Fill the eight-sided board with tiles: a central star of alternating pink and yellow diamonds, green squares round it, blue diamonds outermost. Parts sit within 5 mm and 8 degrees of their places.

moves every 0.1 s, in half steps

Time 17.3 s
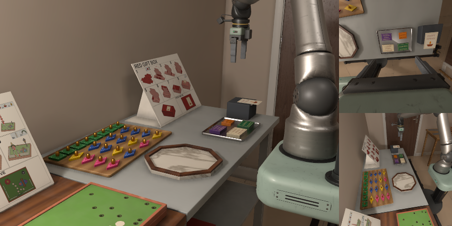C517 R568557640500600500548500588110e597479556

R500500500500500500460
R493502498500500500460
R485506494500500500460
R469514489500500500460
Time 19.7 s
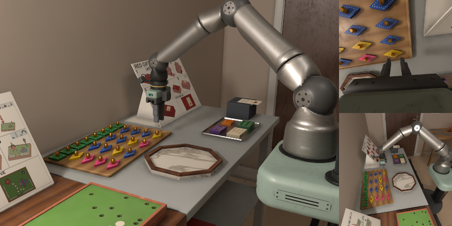C517 R489614614500600500551500586026e552507571

R498508497
hold
hold
hold
R499504498498498501500
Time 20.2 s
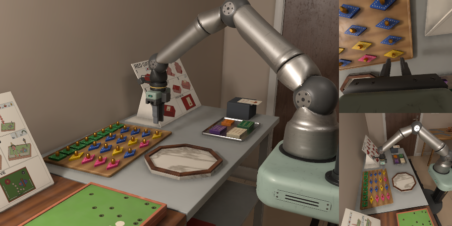C517 R488615614500600500551500586026e551508571

R496510498
R494522495500496500500
R494530492500494500500
R496526495500494500500
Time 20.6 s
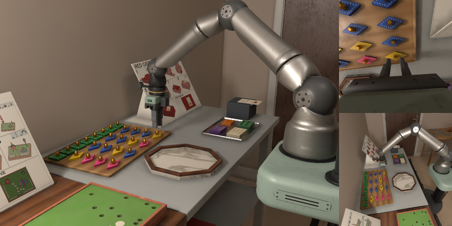C517 R487620612500600499548500588026e550510572

R500518500
R500524500
R500534500
R500530500
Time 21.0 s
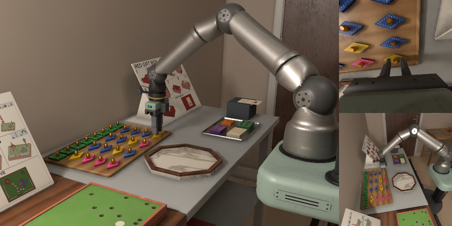C517 R487626613500600500547500588026e549513573

R500518500
R500508500
hold
hold
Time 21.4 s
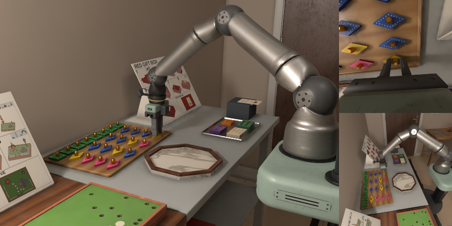C517 R487628613500600500547500588026e548515574

R500500500500498500474
hold
hold
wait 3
R500488500
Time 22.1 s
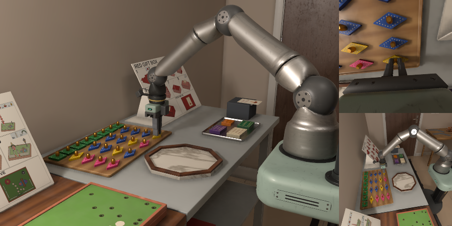C517 R487628613500600500546500589012e548515574

R500474497500502500500
R505464491500504500500
R512462480500508500500
R525464460500512500500
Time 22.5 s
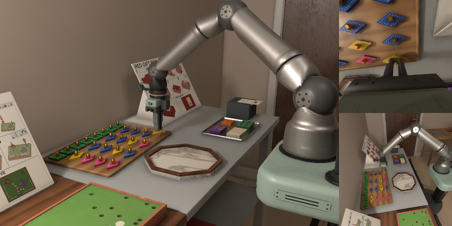C517 R488621610500600500549500587012e550509571

R534468443500514500500
R542482430500514500500
R545494424499514498500
R547500420499516498500
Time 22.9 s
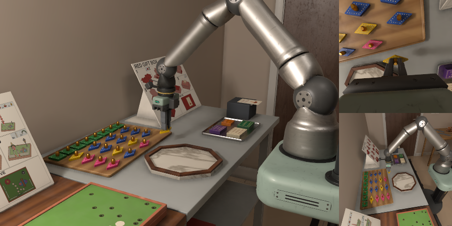C517 R496617598500600500557500582012e555497562

R547500420500516500500
R547500420500514500500
R548500422499514498500
R547500420499516498500
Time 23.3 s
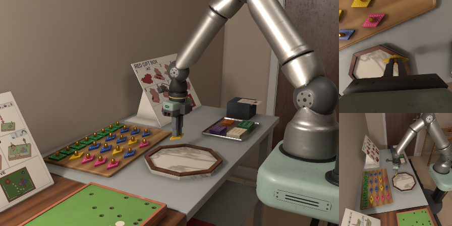C517 R507617578500600500567500574012e558488552

R546500422500516500500
R543500428500514500500
R538502438500514500500
R527510456497512500500
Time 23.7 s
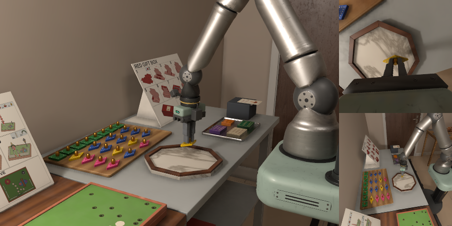C517 R517617563500600501576500566012e561482543

R516520472497510500500
R507516487
hold
hold
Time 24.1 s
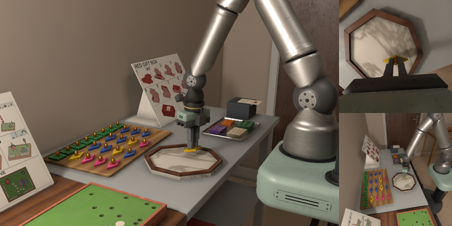C517 R519620559500600499578501562012e559482542

hold
hold
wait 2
R498512501e495508509
R498524501502498499500e485514514
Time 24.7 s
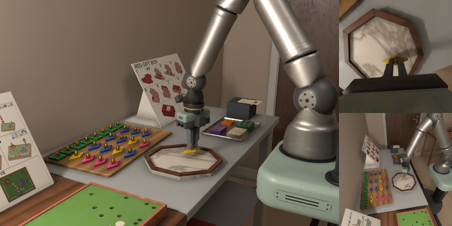C517 R519622559500600499578500562012e559483543

R498526501e481514512
R500520500e485510507
R502516499e488508504
R500512500
